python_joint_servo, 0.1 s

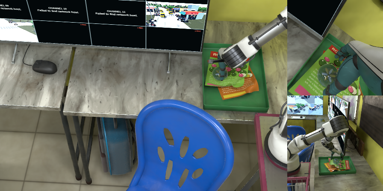R joints -69 -57 -114 140 59 -69 -51, 481 -512 54, 0 0 -100, 0 -100 0, 89, tips 15 -5 124, 21 99 125, 4 99 125, -13 99 121. Camera 727 697 1490, 4 -59 -81, -100 -6 0
arm.servo_j([-1.200, -0.996, -1.987, 2.438, 1.027, -1.205, -0.897])
arm.gripper.move(0.089)
arm.move_thumb(0.015, -0.005, 0.124)
arm.move_index(0.021, 0.099, 0.125)
arm.move_middle(0.004, 0.099, 0.125)
arm.move_ring(-0.013, 0.099, 0.121)

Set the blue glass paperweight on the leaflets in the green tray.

arm.move_middle(0.004, 0.098, 0.125)
